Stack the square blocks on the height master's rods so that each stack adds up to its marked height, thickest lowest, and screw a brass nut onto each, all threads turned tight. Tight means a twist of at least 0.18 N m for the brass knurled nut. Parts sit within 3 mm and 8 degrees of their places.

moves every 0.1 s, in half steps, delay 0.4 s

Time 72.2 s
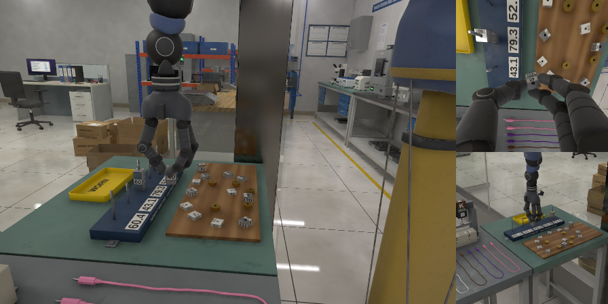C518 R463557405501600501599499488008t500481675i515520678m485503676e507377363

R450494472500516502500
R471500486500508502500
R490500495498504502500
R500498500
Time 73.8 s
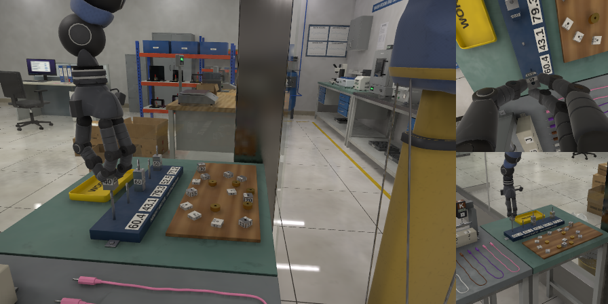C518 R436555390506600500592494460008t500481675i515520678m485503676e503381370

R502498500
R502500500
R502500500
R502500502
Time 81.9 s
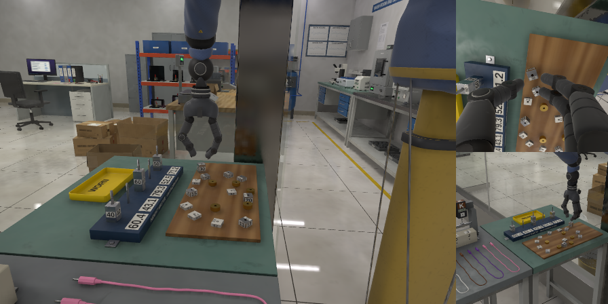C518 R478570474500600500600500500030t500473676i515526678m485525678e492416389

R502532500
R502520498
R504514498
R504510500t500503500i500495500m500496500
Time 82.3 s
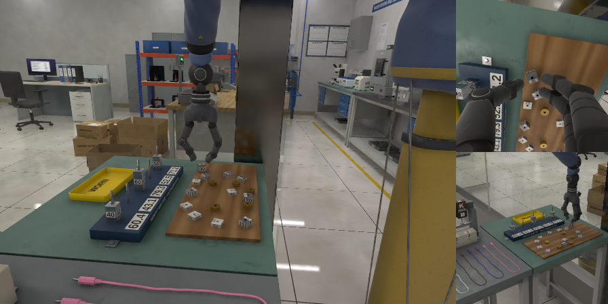C518 R479575475501600500600499500030t500473676i515526678m485525678e492419390

R502504500t500504500m500495500
Ri500494500m500495500
Rt500504501i500494500m500495500
Rt500504501i500494500m500495500
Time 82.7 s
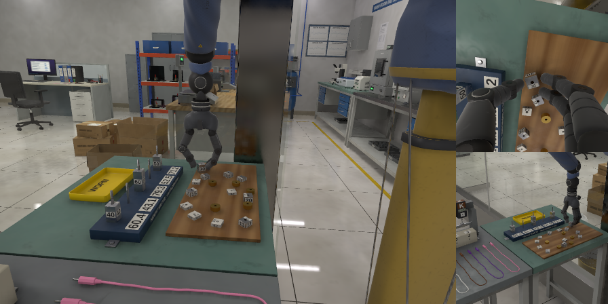C518 R479580475501600500600499500030t500473676i515526678m485525678e491422392

Rt500501500i500499500m500495500
Rt500499499m500495500
Rm500495500
Rm500495500
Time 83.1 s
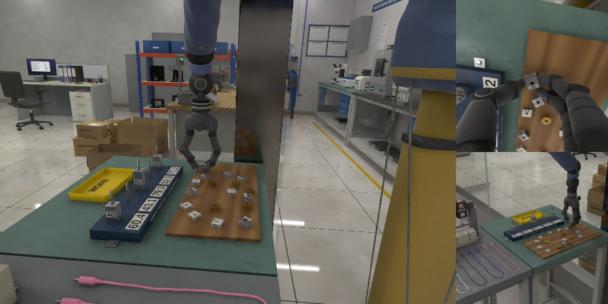C518 R479580475500600500600500500019t500478677i515519679m485519678e491423392

Rm500495500
Rm500495500
Rt500502499i500496499m500499499
Rt500508497i500492497m500496497
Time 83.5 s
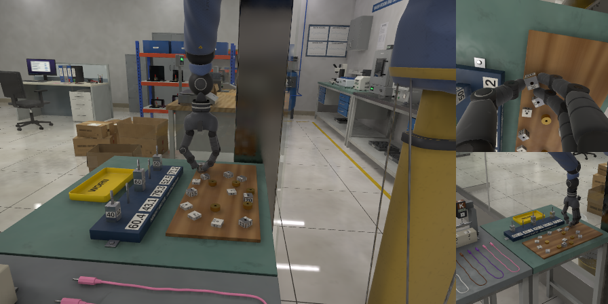C518 R479580475500600500600500500017t500477676i515519679m485513678e491423392

Rt500513496i500488496m500493496
Rt500514495i500488495m500492496
Ri500487495m500494498
Ri500486495
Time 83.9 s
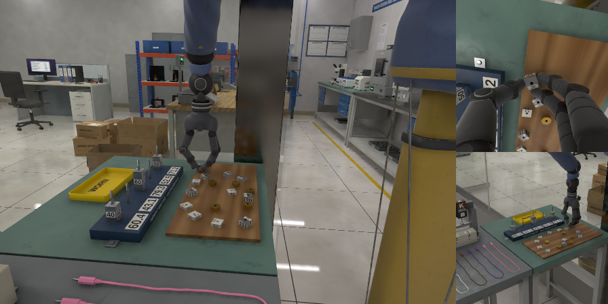C518 R479580475500600500600500500014t500477676i515518678m485509678e491423392

Rt500507497i500489496m500499500
Rt500507498
R502494500
R502482498
R498468496
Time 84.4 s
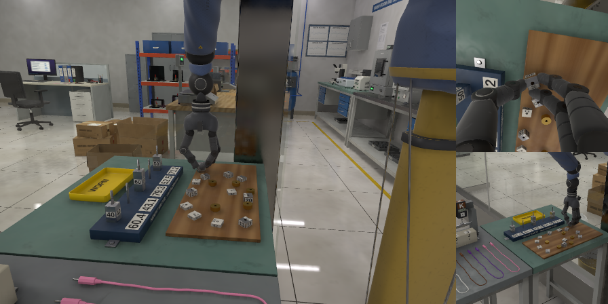C518 R479581475500600500600500500009t500480675i515518678m485504675e491423392

R479448484500508500500
R457436466500516500500t500509497
R432432448500522500500t500511496i500487495m500497499
R417438437500526500500t500512496i500486495m500496499
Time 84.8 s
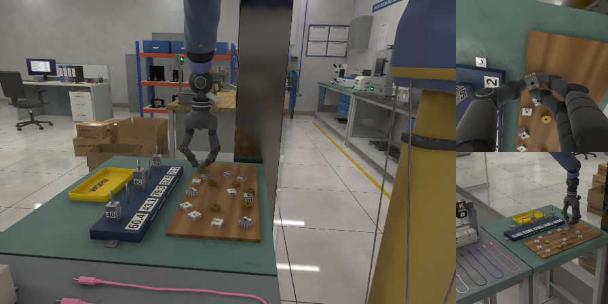C518 R478578474500600500600500500010t500479676i515518678m485505676e491422392

R406444430500530500500t500512495m500496498
R406452430500530500500t500513495i500485494m500495498
R413462436500528500500
R426474446500524502500
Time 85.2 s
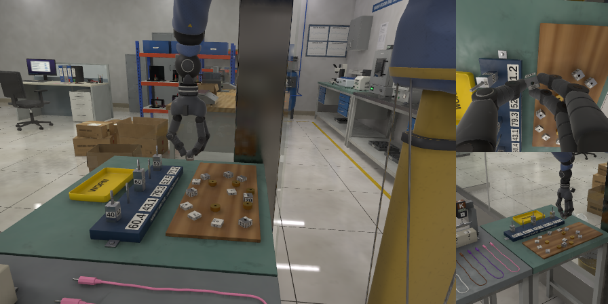C518 R467566467500600500599500487009t500480676i515518678m485505676e493412386

R449490464500518502500
R470498477498510502500
R489500491
hold
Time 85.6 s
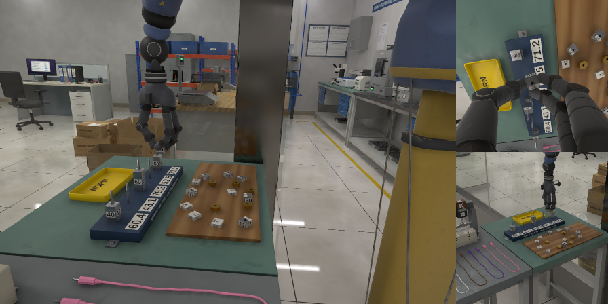C518 R447557452501600501594500466009t500480676i515518678m485504676e495401381

hold
hold
hold
hold
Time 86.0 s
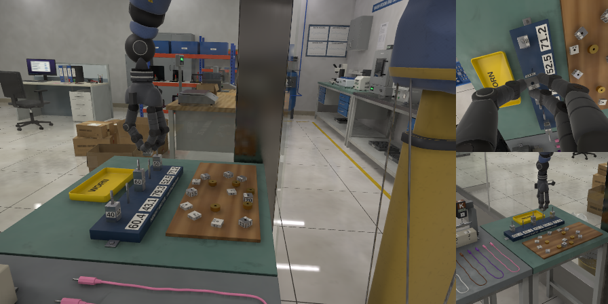C518 R441558448500600500592500460009t500480676i515518678m485504676e495400381

hold
hold
R502504502501504494500
R502510502501508490500
R500508502501506492500
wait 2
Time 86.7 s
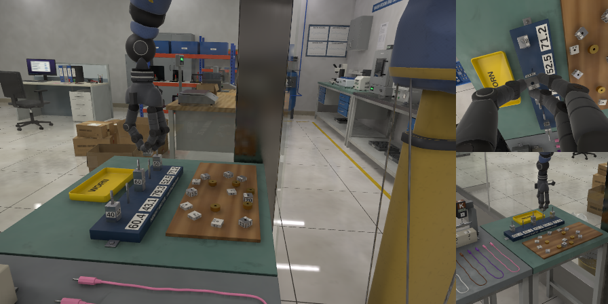C518 R441558448500600500592500460009t500480676i515518678m485504676e495400381

hold
hold
hold
hold
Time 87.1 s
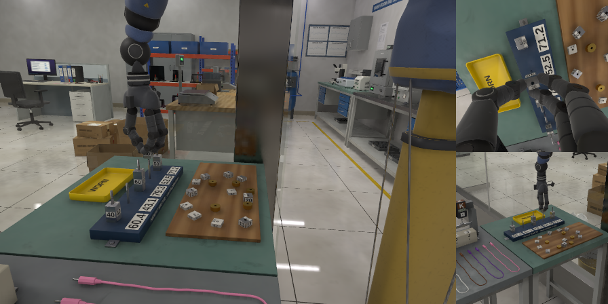C518 R441560448505600500590495457009t500480676i515518678m485504676e495403383

R502502500500498500500
R504504498
R504504498
R502502498
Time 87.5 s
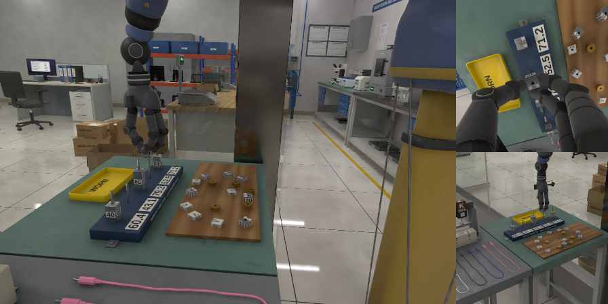C518 R441559448505600500590495457009t500480676i515518678m485504676e495403383

R502504500
R502504500i500484494m500497499
hold
hold
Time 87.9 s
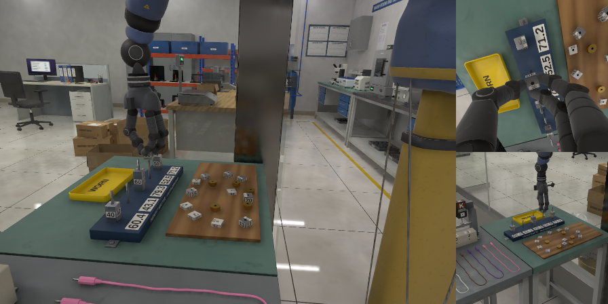C518 R441561448505600500590495458009t500480676i515518678m485504676e494404383

hold
R504510500
R502524500
R502540500
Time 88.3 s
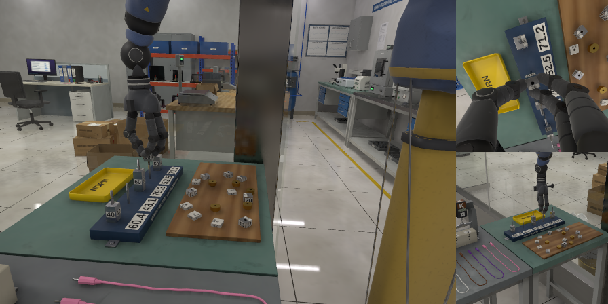C518 R441562448505600500591495458009t500480676i515518678m485504676e494404383

R502548502
R502546500
R504538500
R502524500
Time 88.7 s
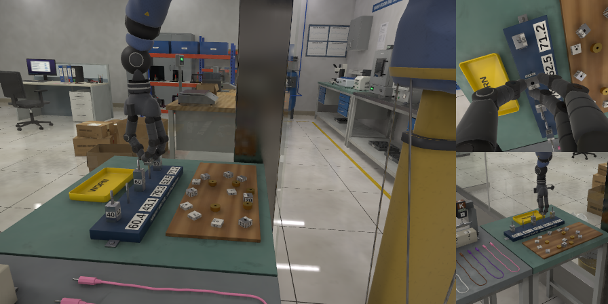C518 R441567448505600500590495458009t500480676i515518678m485504676e493408385

R502512500
hold
R504498500
hold
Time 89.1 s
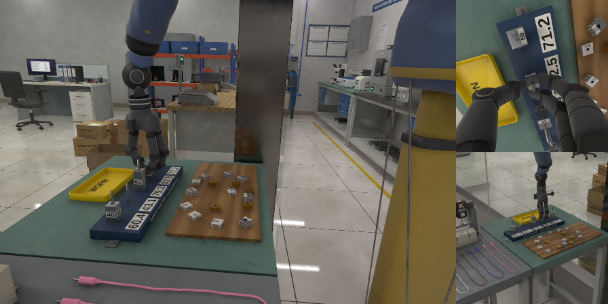C518 R441576448505600500591495458009t500480676i515518678m485504676e492414388

hold
Rt500509497i500488496
R502498500t500503499i500496499m500499500
Rt500499500i500501500m500501500
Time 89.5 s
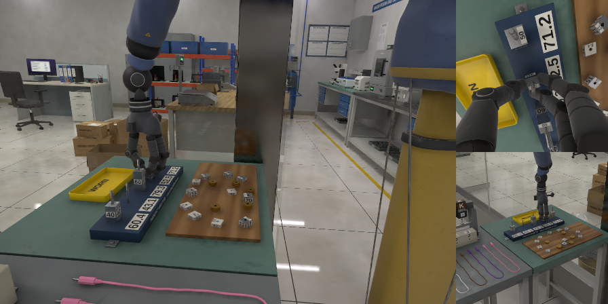C518 R441577448505600500591495458009t500480676i515518678m485504676e492414388

Rt500498500i500502500m500502500
Rt500497500i500503500m500504500
Rt500496500i500504500m500505500
Rt500492500i500506499m500518501
Rt500495500i500504499m500519501
Rt500499501m500514502
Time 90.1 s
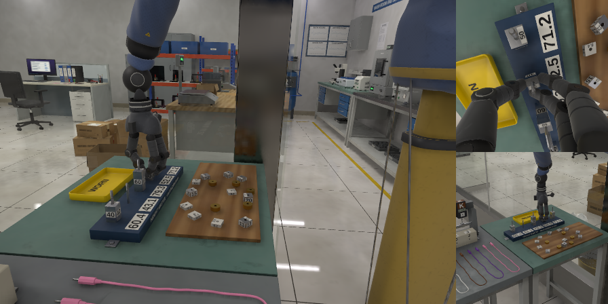C518 R441577448505600500591495458012t500479676i515520679m485505676e492414388

hold
R502494500
R502484500500500502500
R504472500500500504500
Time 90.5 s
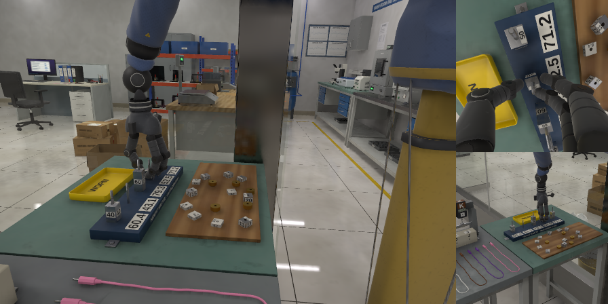C518 R441577448505600500591495458030t500472676i515526678m485522677e492414388

R504450498499500506500
R502436498499500508500
R502442498
R504462500
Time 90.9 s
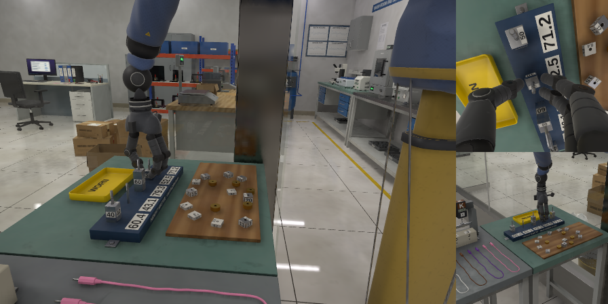C518 R441576448505600500591496458030t500473677i515526678m485525678e492413388

R502482502
hold
hold
R502496500
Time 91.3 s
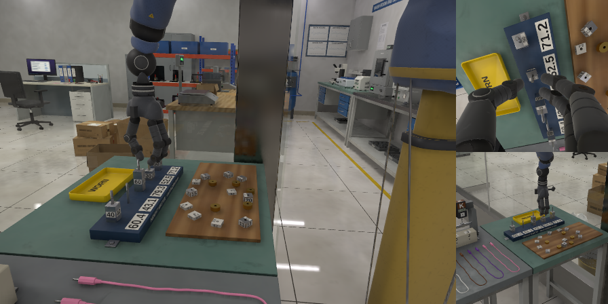C518 R441565448500600500591500458030t500473677i515526678m485525678e494405383

hold
hold
hold
R502496500
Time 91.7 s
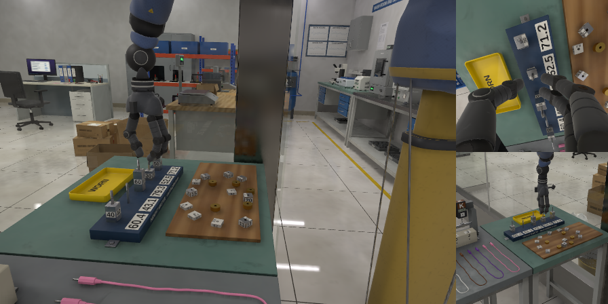C518 R441564448500600500591500458030t500473677i515526678m485525678e494404383

hold
hold
Rt500496501i500503501m500504501
Rt500481505i500518505m500519505
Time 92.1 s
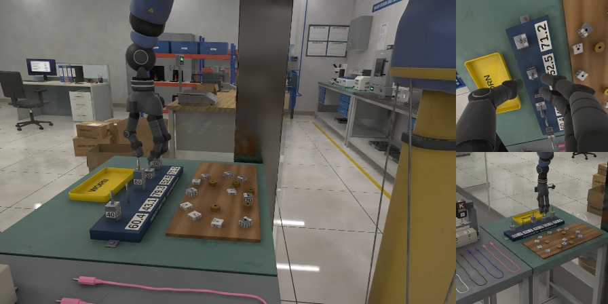C518 R441563448500600500591500458030t500473677i515526678m485525678e494404383

Rt500462506i500535505m500542505
Rt500449501i500553500m500550501
Rt500455495i500548495m500545495
Rt500473494m500528494
Rt500486496
Rt500493498i500504499
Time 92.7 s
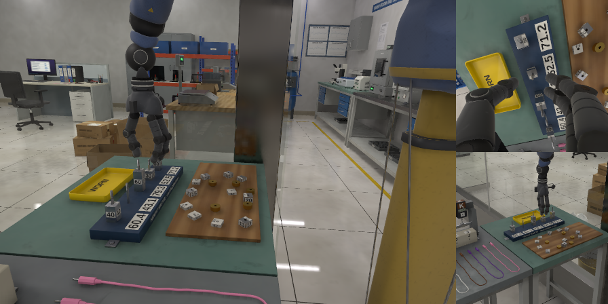C518 R441563448500600500591500458066t500455682i515543683m485544683e494404383

hold
R508492499t500508500i500491500m500492500
R516484495500498500500t500513500i500488500m500488500
R537482489502492500500i500489500m500489500
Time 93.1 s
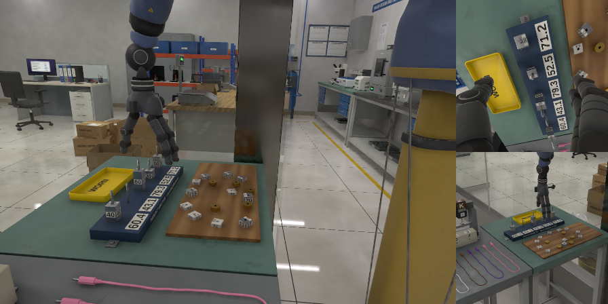C518 R441563448500600500591500458152t500411678i515589678m485589679e494404383

R566486479502486500500t500509499i500489499m500490499
R593494470500482500500t500507500i500489500m500489500
R611502465500478500500t500507500i500489500m500489500
R620510462500476500500t500506500i500488500m500489500e512480471
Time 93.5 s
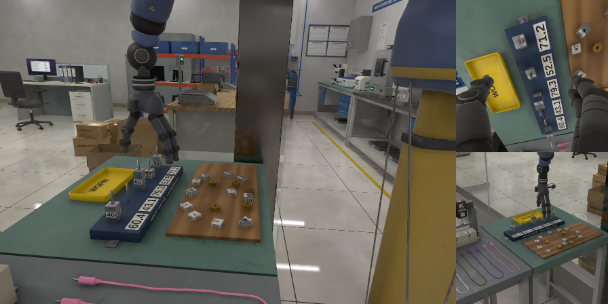C518 R443561447500600500591500459140t500418677i515580678m485580679e495400381

R624516462500476498500t500507500i500488500m500489500
R624520462500476498500t500507500i500489500m500489500
R622522460500476498500t500508500i500488500m500489500
R620524462500476498500t500509500i500488500m500489500
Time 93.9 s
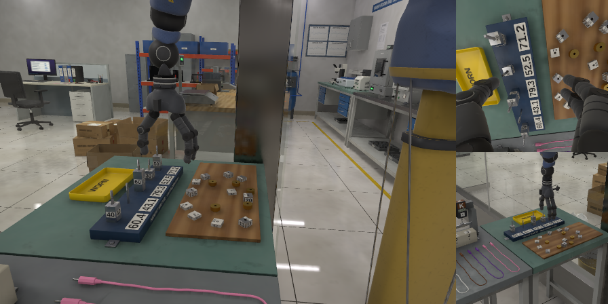C518 R460561442499600500596501471121t500426677i515569678m485569678e498393376

R619528464500476498500t500509500i500488495m500488496
R611532467500478498500t500509500i500488489m500488491
R597534472500482498500t500509500i500487483m500488485
R572532480498488498500t500509500i500489487m500489486
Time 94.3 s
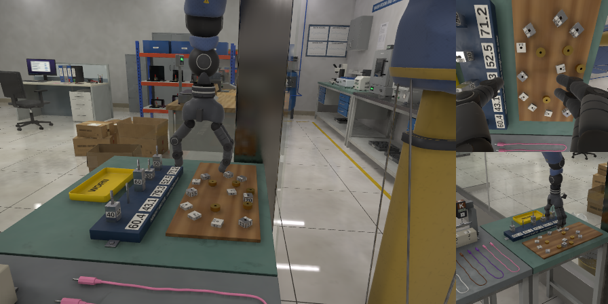C518 R486565433499600500599501489099t500434677i515555678m485556678e501389371

R543528488498492498500t500511494i500490493m500489491
R518518496t500512488i500490498m500490496
R508506501t500512484i500494499m500491499
R504498500500500500500t500512487i500494499
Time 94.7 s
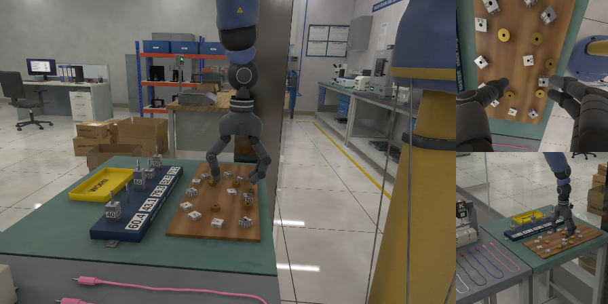C518 R510572425499600501600500505071t500445677i515538667m485539669e500391371

Rt500509493m500496500
Rt500507497
Rt500505499i500499500
R500498502t500505500
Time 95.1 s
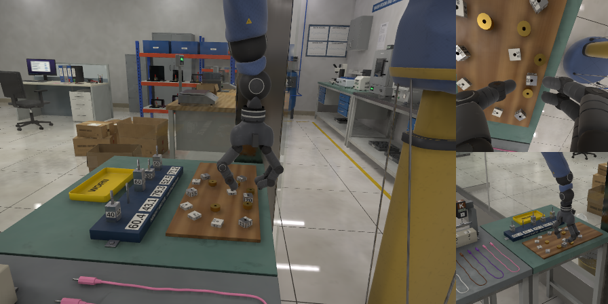C518 R515577424500600500600500509043t500461666i515526660m485527660e499394373

R500500504
Rt500505499i500498499m500497499
Rt500501500i500499500m500499500
Rt500503499i500497499m500496499
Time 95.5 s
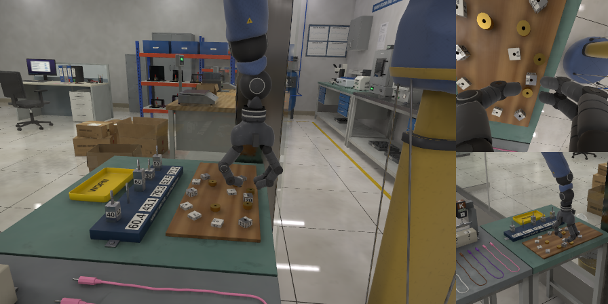C518 R515577423500600500600500509030t500471658i515523660m485523660e499394373

Rt500500501i500501501m500501500
hold
hold
hold
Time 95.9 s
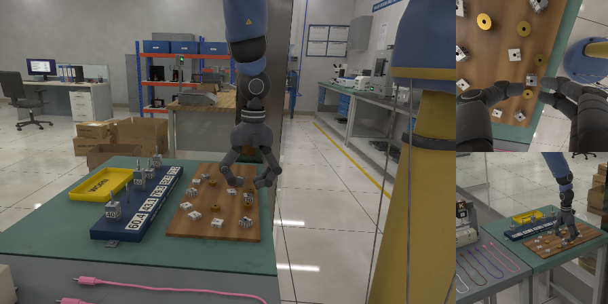C518 R515577424500600500600500509022t500476658i515521659m485521660e499394373

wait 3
R502510502
R500520502
R500526502
R502524500
R504520500
R502512502t500505500i500496500m500496500
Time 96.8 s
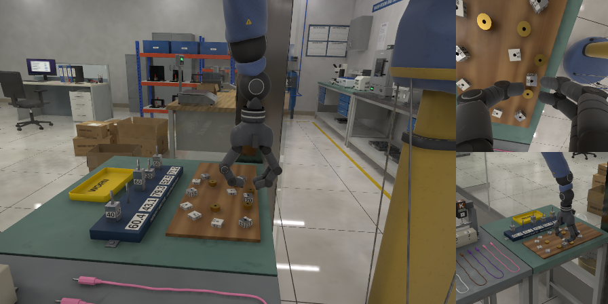C518 R515578424500600500600500509024t500476659i515523660m485522660e498395373

R502504502i500495500m500495500
Rt500505500i500495500m500495500
Rt500500499i500495500m500495500
Rt500501499i500498499m500498499
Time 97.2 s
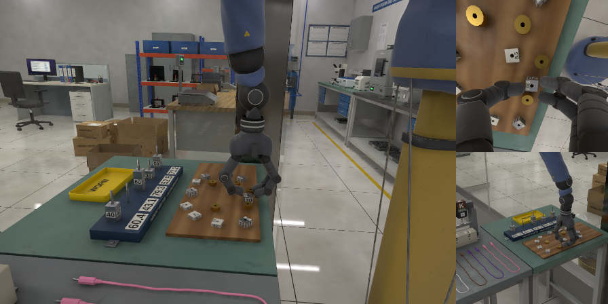C518 R515583424500600500600500509024t500476659i515523660m485522660e497399376

Rt500502498i500498498
Rt500504498i500498498m500498498
Rt500504498i500497499
Rt500505498m500497499
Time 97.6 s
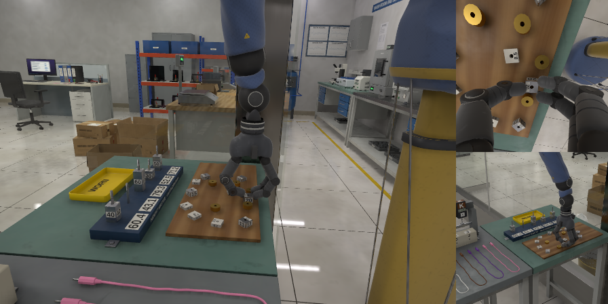C518 R515584424500600500600500509017t500479659i515518661m485518661e497400376

hold
Ri500496498m500496498
Rt500506497i500495498m500495498
R500486502
R494472499500502500500
R468458495t500507496i500494497m500494497
R439452489500502500500
R409452484500504500500t500508496i500493497m500493497e518460471
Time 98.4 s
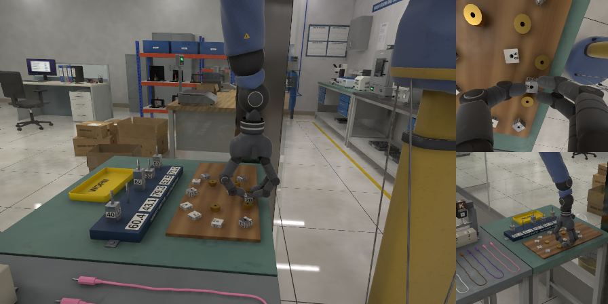C518 R515583424500600500600500509017t500479659i515518660m485518660e497399376

R389456481500506500500
R377462478t500509495i500492496m500492496
R375466479500504502500
R377468480500506502500t500511495i500491496m500491496
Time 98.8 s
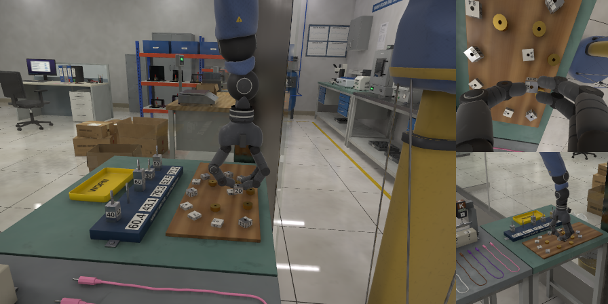C518 R505576422500600500600500507017t500479659i515518660m485518660e499393372

R377472480498506502500
R377476478498506502500e491516509
R379480480500506502500t500512493i500490495m500490495e489524511
R389484483e487528517
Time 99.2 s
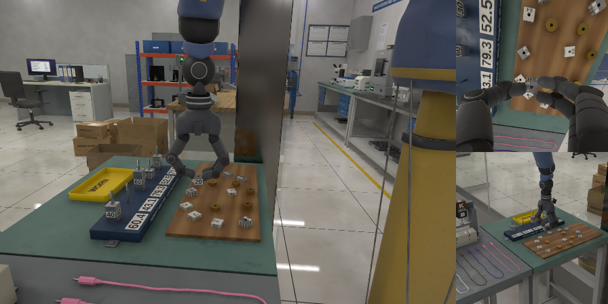C518 R479568418500600501600500503017t500479659i515518660m485518660e502386368

R405490484500504502500t500513492e484534521
R433496490
R462504495
R486502499
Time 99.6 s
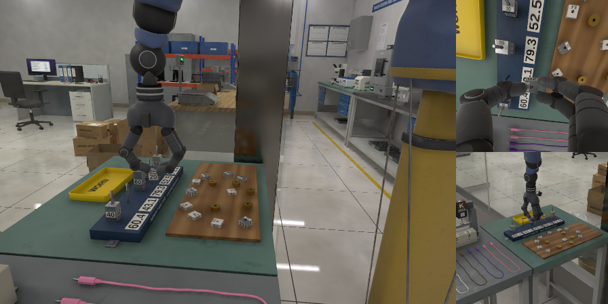C518 R452564413501600500600499499016t500479660i515518660m485518660e502386369

hold
hold
hold
R502502502
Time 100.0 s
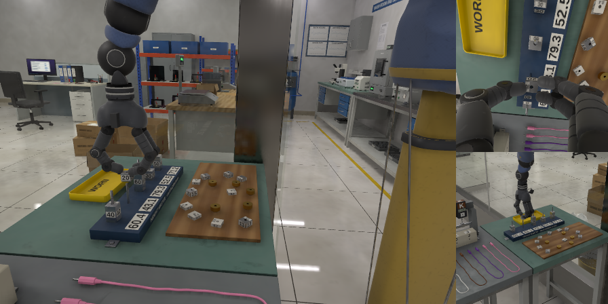C518 R439565411501600500600499497016t500479660i515518660m485518660e500391372

R502504502
R502502502
hold
R502496502
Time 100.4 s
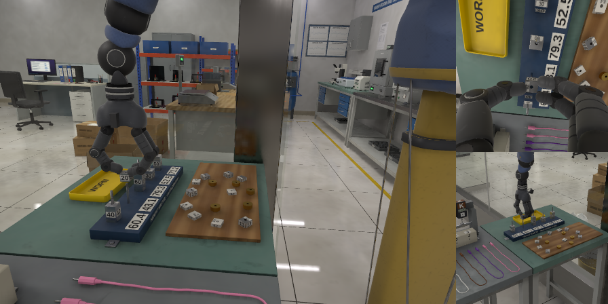C518 R439565411500600500600500498016t500479660i515518660m485518660e500390372

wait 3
R502500502
R502502502
R502502502
R502502502
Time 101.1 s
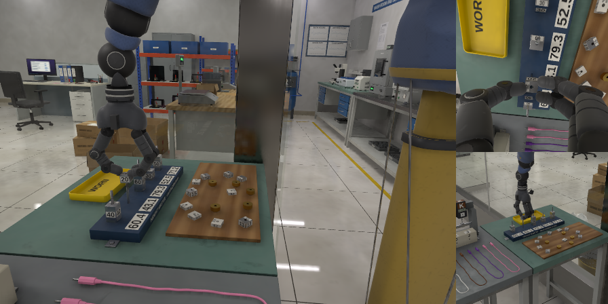C518 R439566411500600500600500498016t500479660i515518660m485518660e500391373

R502504500
R502504500
R502502502
hold
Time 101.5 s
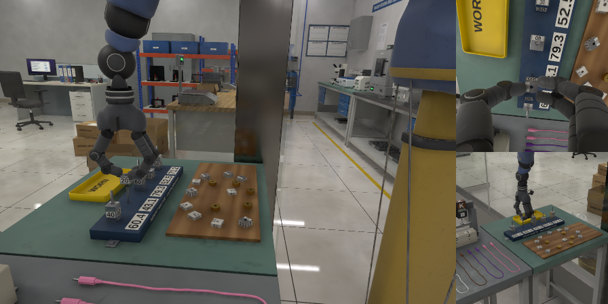C518 R438567411500600500600500498016t500479660i515518660m485518660e499392373

hold
hold
hold
hold
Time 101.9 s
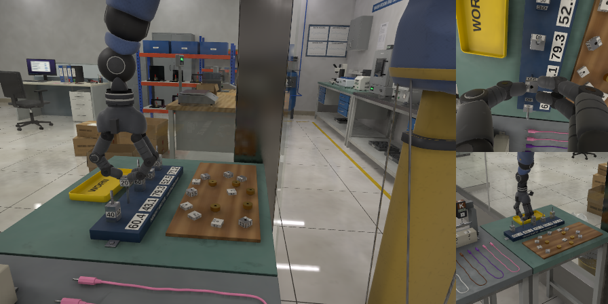C518 R438568411500600500600500498016t500479660i515518660m485518660e499393373

R504496500
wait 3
R502508502
R502520502
R504534502
R502542500
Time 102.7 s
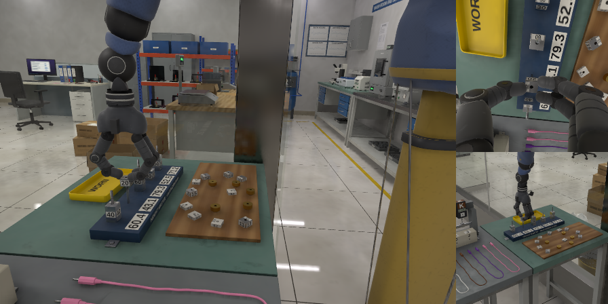C518 R439568411500600500600500498016t500479660i515518660m485518660e499393373

R502540500
R502530502
R502516500
R504510500
